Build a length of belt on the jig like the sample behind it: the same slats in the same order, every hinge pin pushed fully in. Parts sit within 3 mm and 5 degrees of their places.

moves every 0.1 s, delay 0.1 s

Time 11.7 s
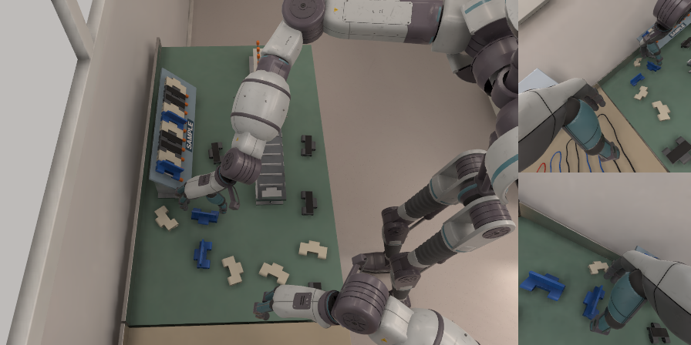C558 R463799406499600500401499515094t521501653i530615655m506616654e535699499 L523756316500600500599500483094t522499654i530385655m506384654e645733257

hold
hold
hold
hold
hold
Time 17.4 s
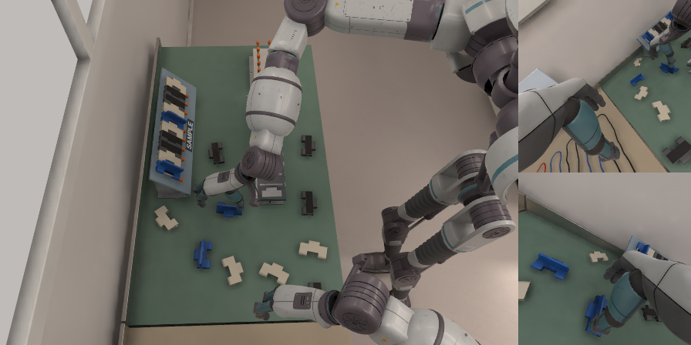C558 R476800409499600500401499516094t521500654i530615655m506615655e536699506 L523756316500600500599500483094t522499654i530385655m506384654e645733257

R512505504500497500500
R514509505500496499500
R511516504500497499500e502506505
R506521502e501510500
R502523501e501512497
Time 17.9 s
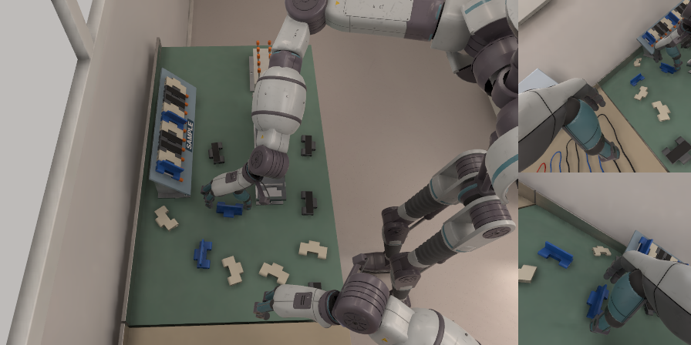C558 R482804411499600500401499511094t521500654i530615655m506615655e537700509 L523756316500600500599500483094t522499654i530385655m506384654e645733257

R501522501m500499500e501512497
R500515500t500504500i500496500m500495500
R500509500t500507500i500493500m500492500
R501504500t500510500i500490500m500489500
Rt500506500i500498500m500495500
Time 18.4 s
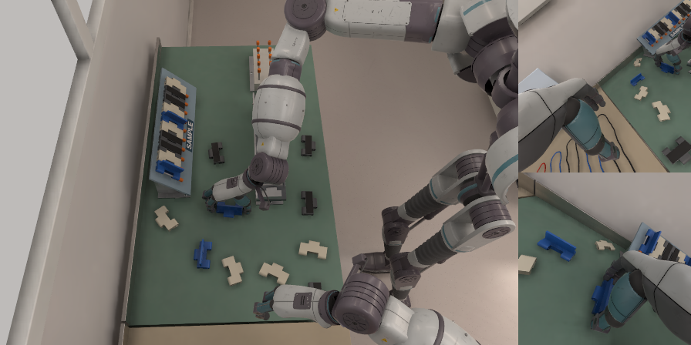C558 R481812412499600500401499511086t521504654i530610655m506611655e538705508 L523756316500600500599500483094t522499654i530385655m506384654e645733257

Rt501513500i500493500m500496500
R500504500t501528498i500484499m500492499
Rt502539495i500476498m500487498
Rt502537495
Rt503538494i500474497m500485498
Rt503536495i500475497
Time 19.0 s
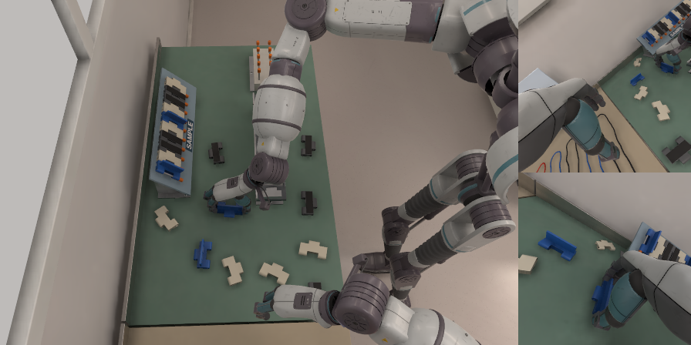C558 R482812411499600500401499511076t521510653i530606655m506607654e538705508 L524757316500600500599500483094t522499654i530385655m506384654e645733257

Rt502534495i500477497m500486498
R500501500t502532496i500478498m500487499 L499501501500502500500
R501497500500499500500t502530497i500481499m500488499 L499502502500505500500
R501490500500497500500t502528497i499482499m500489499 L499504504500509500500
R501482500501495500500t502526498i499483499m500490499 L499505506500513500500
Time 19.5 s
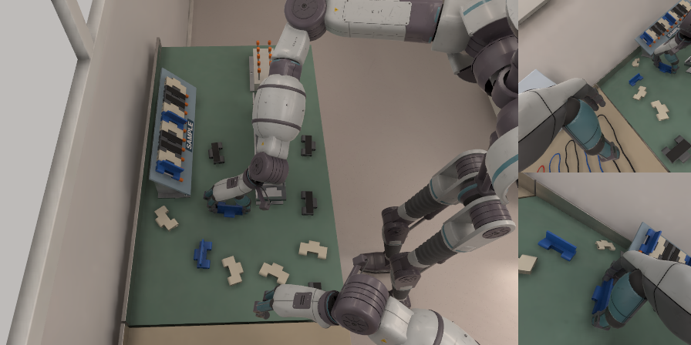C558 R482812411499600500401499510076t521509653i530605655m506606654e538705508 L523757316500600500598500480094t522499654i530385655m506384654e645733257

R502477501501491500500e501480509 L499506508500517500500
R503477501501487500500t501525498i500483499e502478513 L499508508500519500500
R503477502500484500500m501490499e504478516 L499509509500520500500
R504478502500481499500t501526498e505478518 L499509509500520500500
R503477503501480499500e506477518 L498508509501520500500
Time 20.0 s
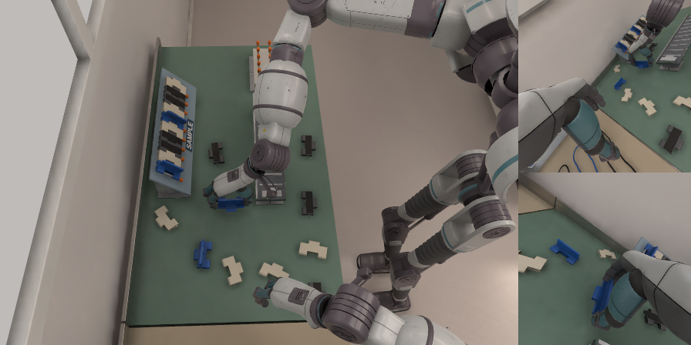C558 R483801412499600501400499492076t522509653i530605655m506606654e539696514 L523760320500600499588500452094t522499654i530385655m506384654e643734258

R504478502501480499500e506477516 L499509509501520500500
R504477501501480500500e507476515 L499509509500520500500
R504477501500480500500e507475513 L499509509500520499500
R504478502500480500500e507474512 L498509509500520499500
R504479503501480499500 L498509509500520500500
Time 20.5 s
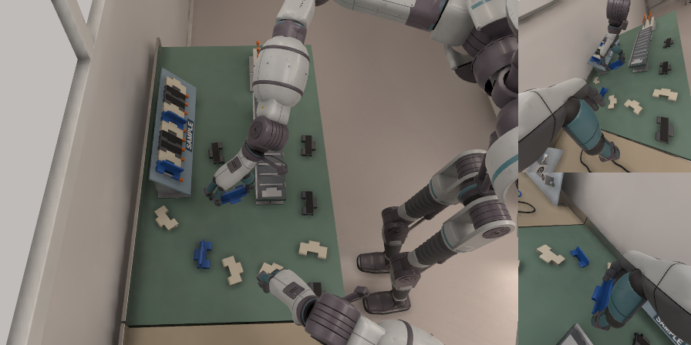C558 R485790413498600503408499460076t522509653i530605655m506606655e542684522 L522764324499600500568500426094t522499654i530385655m506384654e637738261

R504478502501480499500 L498508509500519500500
R503477502501480499500 L499508509500519500500
R504477502501480499500 L499508509500520499500
R504477502501480499500e507482507 L499509509500520499500
R504477501500480499500 L498508509500520500500
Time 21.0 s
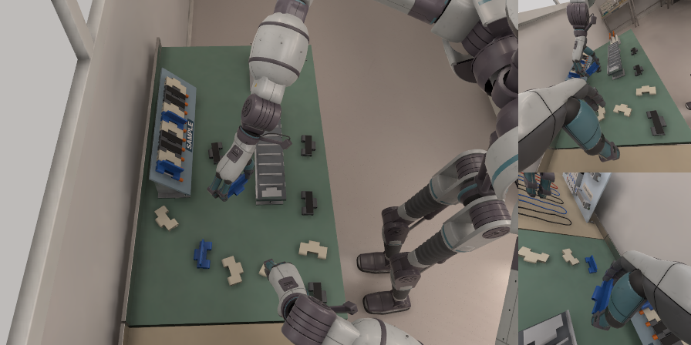C558 R487778414497600505431501428076t522509653i530605655m506606655e545669525 L521769330499600500534501406094t522499654i530385655m506384654e627744265

R504479502500480499500 L499509510499520500500
R503477502501480500500 L498508510499520500500
R504478502501480499500 L499508509500520499500
R505479502501480499500 L499508509500520499500
R504479502501480499500 L498508509499520500500
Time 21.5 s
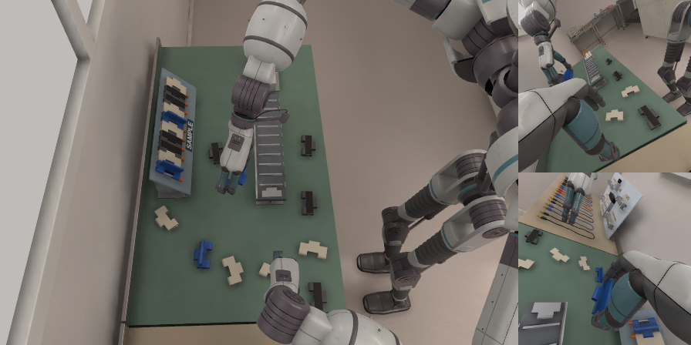C558 R490766415495600505462503408076t522509653i530605655m506606655e548666529 L521773334499600501498501400094t522499654i530385655m506384654e616748272

R505479503501480499500 L498508510499520500500
R507481503501480499500e501512506 L499508509500520499500
R510486504501480499500e500510504 L499509509500520499500e479495507
R513490505501480499500e500510504 L499508509500520500500e480483500
R516495507501480499500 L498508508499519500500e480477498
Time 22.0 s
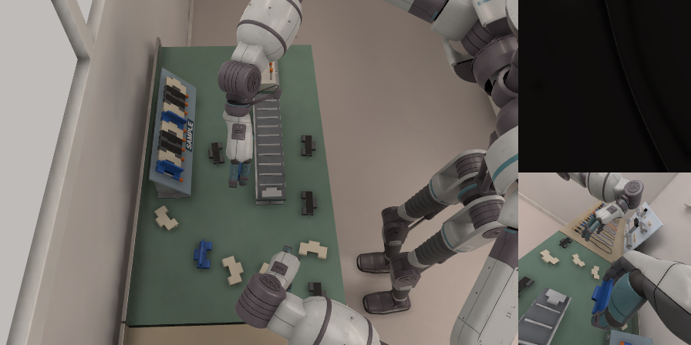C558 R493756416493600505497505400076t522509653i530605655m506606655e549672534 L520778339500600501462501408094t522499654i530385655m506384654e605749278

R518497509501480500500 L499508509500520500500e479479500
R520500510502480499500 L499508509500520500500e480484504
R521501510502480499500i500483499 L499509509500520500500e480485505
R520500509502480499500 L498507509499520500500e479481504
R520503509502480499500 L499508509500520500500e478480504
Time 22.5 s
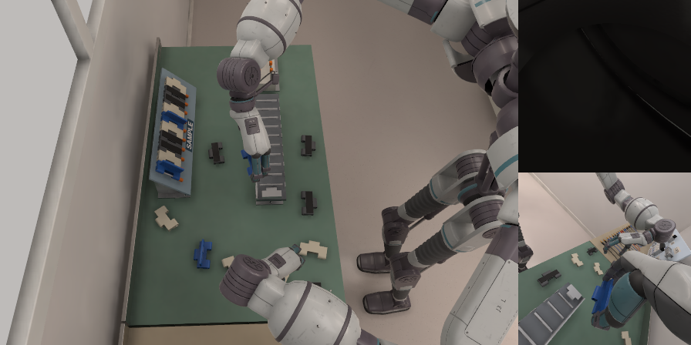C558 R501755420492600504529506405076t522509653i530605655m506606655e550677536 L519782343500600501434501425094t522499654i530385655m506384654e594740278

R518507508502480499500t500527498 L499508509500520500500e479480505
R514508507501480500500 L498507509500519500500e479478506
R510513505501480500500 L498508509500519500500e478478508
R508519504502480499500t501528497i499482498m500489498 L499509509500520500500e479479508
R505521502502480499500t502529497 L499508509500520500500e479478509
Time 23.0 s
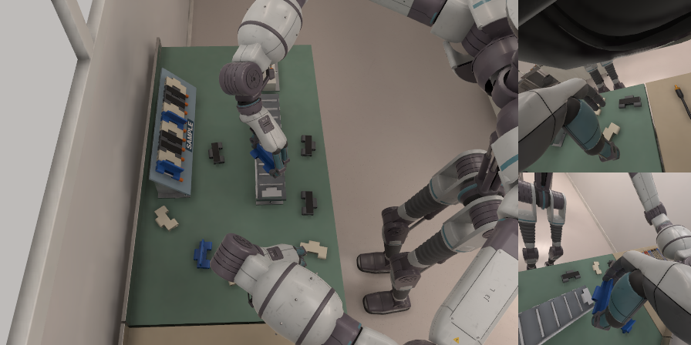C558 R510758425490599503564508424076t521509653i530605655m506606655e549681535 L518786348500600501410500456094t522499654i530385655m506384654e583729281

R504521501502480500500 L498507509499520500500e479477510
R504522502502480500500i500482499 L498508509499520500500e479477512
R504522502502480500500 L499508509500520500500e479477512
R504522502501480500500 L499507509500520500500e481479512
R505522502501480500500t501528497i500483499m500490499 L499508508500520500500e482482513
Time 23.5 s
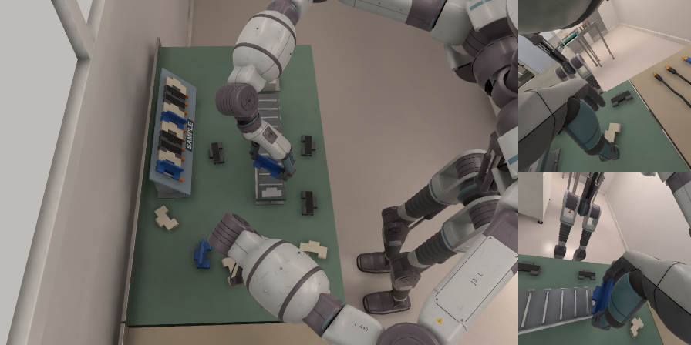C558 R512769426490599502587510452076t521509653i530605655m506606654e544687527 L518791353500600501400500491094t522499654i530385655m506384654e572717286

R504522502502481500500 L499507509500520500500e483484514
R504521501502481500500 L498507509500520500500e485489515
R504522501502481500500 L499509509499519500500e486491515
R503521501501483500500 L499509508499518500500e486489514
R502520500501487500500 L499508507500515500500e489491512
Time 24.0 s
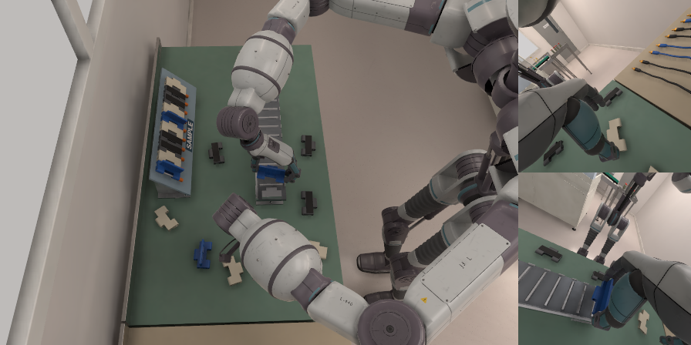C558 R515781427490600500599510486076t521509653i530605655m506606654e541693519 L517795358501600501404500527094t522499654i530385655m506384654e564710293

R503518499501491500500 L500510506500512500500
R501512498501495501500 L500508504500508500500
R501508498 L500506502
R500503499500499500500
L500501500500500501500
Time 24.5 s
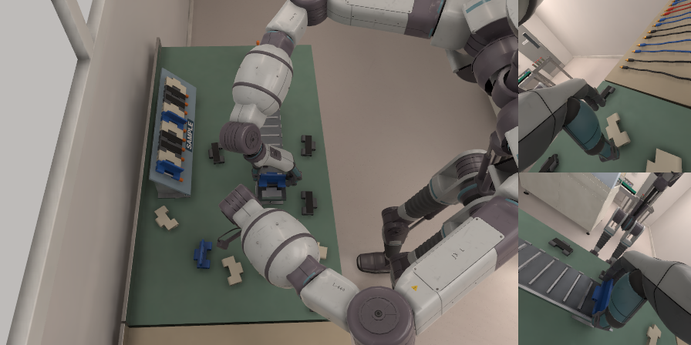C558 R515789427490599500599510501076t521509653i530605655m506606654e539697515 L517799360501600501411501545094t522499654i530385655m506384654e560709298

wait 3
R500500500
hold
hold
Rt502528497
hold
R500499500
hold
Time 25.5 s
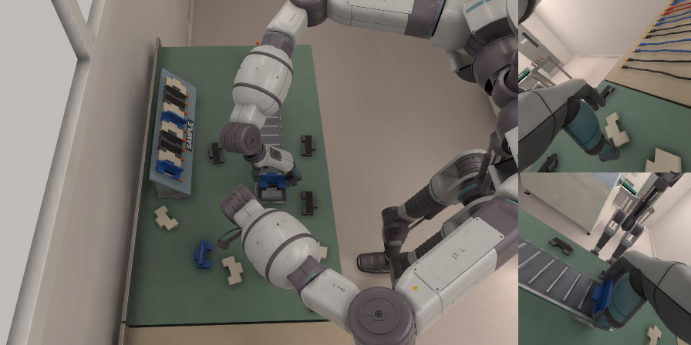C558 R515789426490599500599510501076t521509653i530605655m506606654e539697515 L517800360500600501411500545094t522499654i530385655m506384654e560709298

R500499500
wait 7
R500501499 L499504499
R500503499 L499509498
R500504499 L499516498
R499504499 L499522498
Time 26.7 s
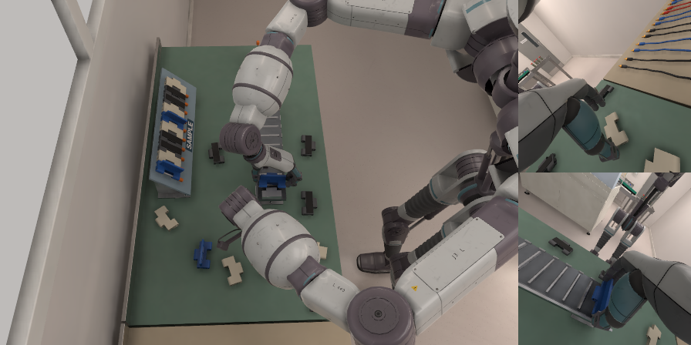C558 R515789426490599500599510501076t521509653i530605655m506606654e539697514 L517801360500600501411500545094t522499654i530385655m506384654e560710298

R498503499 L499524498499499500500
R497504500 L499522498i500502500m500502500
R498504500 L500515500500500500500t500497500i500505500m500505500
R500504500 L501510500t500493500i500508500m500509500
R500504500 L500504500t500490500i500510500m500510500e499498501
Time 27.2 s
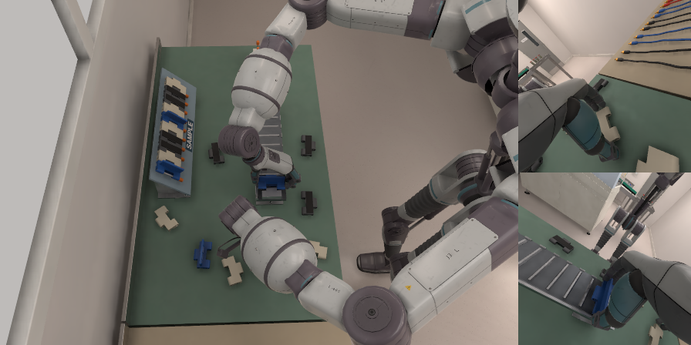C558 R515792426490600500600510502076t521510653i530606655m506606655e539699514 L516812359501600500410501544092t522499654i530387655m506386654e560715300

R500504500t503527497 Lt500490499i500505500m500505500
R500504500 Lt500497500i500505500m500505500
R500502500 Lt500496500m500502500
Lt501482500i500514500m500507500
Rt501526498i499483499 Lt502467497i500523498m500512499
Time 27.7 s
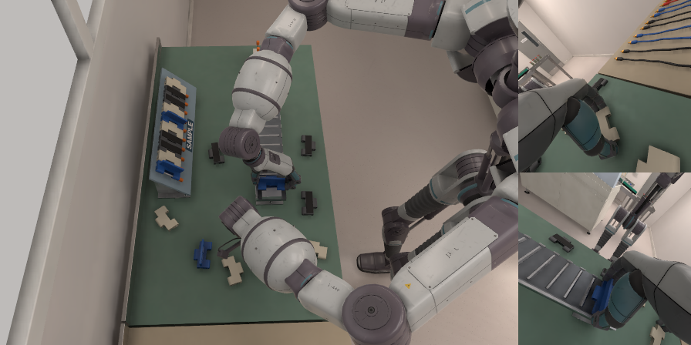C558 R515793426490600500600510502076t522509653i530605655m506606655e539700513 L516812359501600500410501544079t522493653i530394655m506393654e560715300

Lt502462495i500526497m500513498
Lt502461494i500526496m500514498
Lt502463495i499525497
Rt500526498 Lt502466496i499523498m500513499
Lt502469497i499522498m500512499
Lt502471497i500520498m500510499
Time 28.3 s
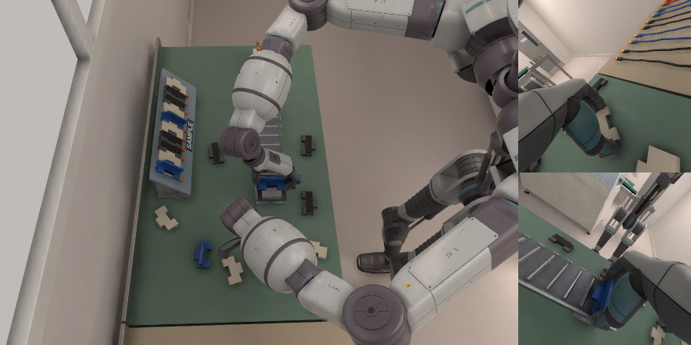C558 R515793426490600500600510501076t522509653i529605655m506606655e539700513 L516812359501600500410501544076t522491653i530396655m506395654e560715300

Lt501473497i500519498
Lt501474498
Li500518499m500509499
Lt501475498i500517499
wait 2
R499500500t500513500i500491500m500495500
Rt500499500i500499500m500499500
R499499500i500501500m500501500
hold
R499496499t501500500i500501500m500501500
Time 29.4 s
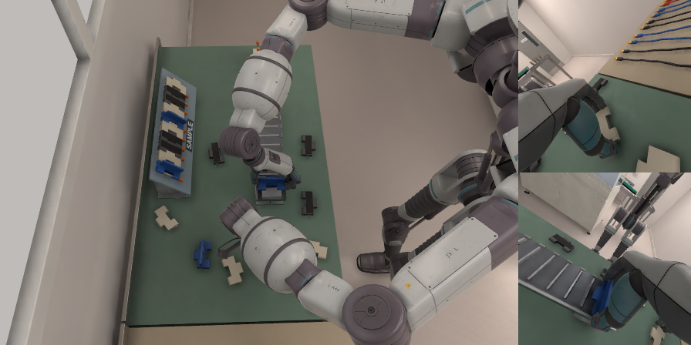C558 R515793426490600500599510501080t522507653i529607655m506607655e539700513 L516812359501600500410501544076t522492653i530396655m506395654e560715300

R499493500t500499500i500501500m500501500
R501488502500502499500t500496500i500505500m500505500e500491504 L500500500
R503487505500505499500t499493500i500508500m500508500 L500496501
R505488509500509500500t500495500 L500488504500499501500
R508491513500512500500t500497500i500503500m500503500 L499479509500498501500
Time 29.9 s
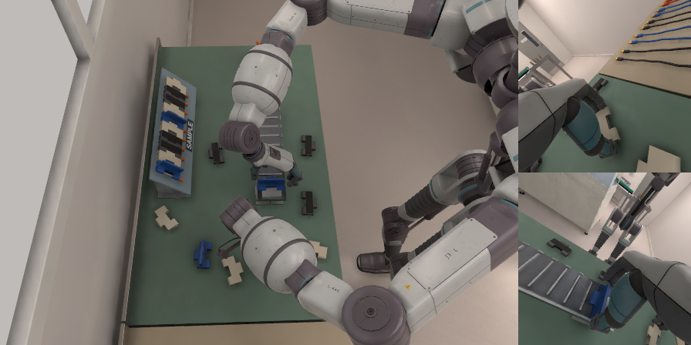C558 R516788427491600500600509497091t522502653i529614655m506614655e539697516 L516812359501600500410501544076t522492653i530396655m506395654e560715300

R512496517499516499500 L501472517500496501500
R514501520499518498500e516500533 L502467525500495500500e493487506
R514504522499520498500e518500535 L501463532501494501500e490486510
R513503521499520499500 L499461538501492501500e489486513
R514504521499520499500 L501463540501491501500e488489516
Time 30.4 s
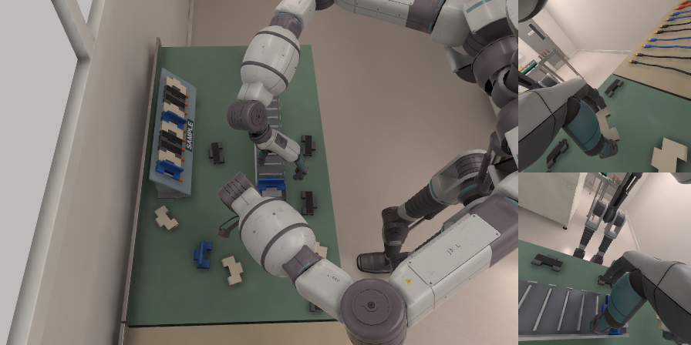C558 R521787435492600502595508470094t522500653i530615655m506615655e546695531 L516797369499600500407499538076t522492653i530396655m506395654e557709302

R514503520498519499500 L501464541500492501500e485480519
R514502521498519499500 L501469543500492501500e483475523
R514503521499520499500 L501474546501492501500e484481526
R514503522499520499500 L501483550501491501500e485493528
R514503521499519499500 L501490552501491501500e485500531
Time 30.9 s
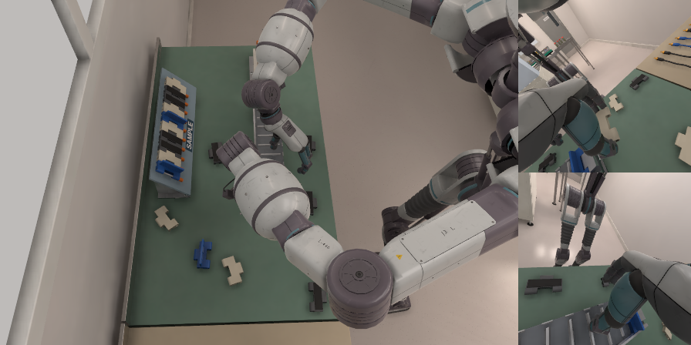C558 R528788446494600503578507438094t522500653i530615655m506615655e558696549 L516780391496600500403496523076t522492653i530396655m506395654e550699312

R514504521498519499500 L501498554501492501500e485505535
R513502520498520499500 L500499555501492501500e486504536
R514502521499520499500 L501501555501491501500e487505537
R515504521499519499500 L502505552501492502500e489508535
R514503521499519499500 L501510544501493502500e493510529
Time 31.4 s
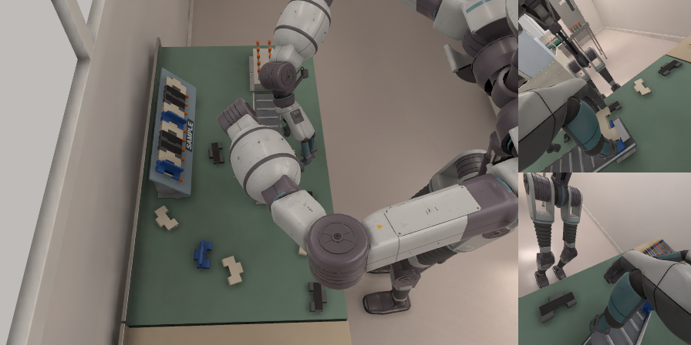C558 R536790458497600503549504413094t522500653i530615655m506615655e573695565 L517778422494600499400494506076t522492653i530396655m506395654e542701331

R513504520499520499500 L501516534502493502500e496511523
R513506520499520499500 L501522520501494501500e498513514
R514508519499519499500 L500523509501496501500e500513506
R513510518499519499500 L500518502e501510501
R511510517499518500500 L500510499
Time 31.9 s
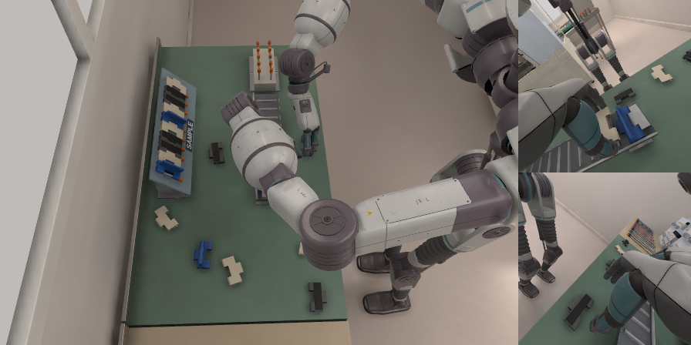C558 R543793468499600502515502401094t522500653i530615655m506615655e591695578 L517787435492600499400492496076t522492653i530396655m506395654e539706342

R510511515499515500500
R509512511499511500500
R505510507500507500500
R501507503500503500500 L499500500
R500504501500501500500
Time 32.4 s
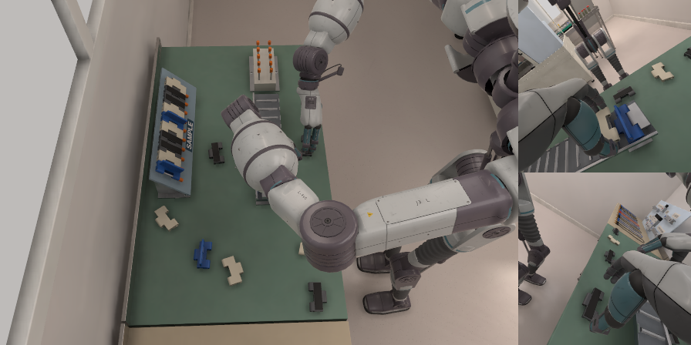C558 R547798474500600501494501400094t522500653i530615655m506615655e603696584 L517788435492600500400492496076t522492653i530396655m506395654e540708342

hold
hold
hold
hold
hold
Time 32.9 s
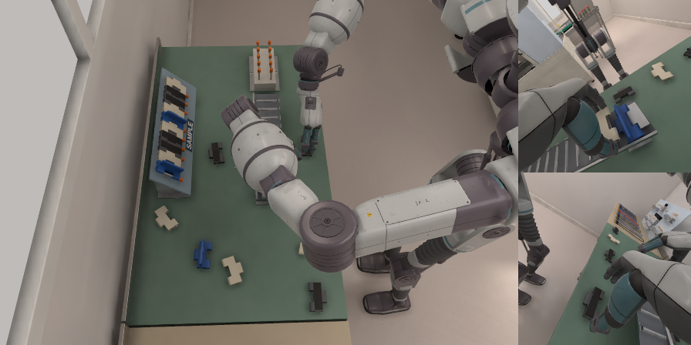C558 R548799474500600501493501400094t522500653i530615655m506615655e604697584 L517788435492600500400492496076t522492653i530396655m506395654e540708342

R500504500 L498503498
R501509500 L497505496
R502517500500499500500 L498505496
R502522500t500501500i500499500m500499500 L499503498499500500500
R502524500t500505500i500496500m500495500 L499503500
R501522500t500508500i500492500m500492500 L499504501
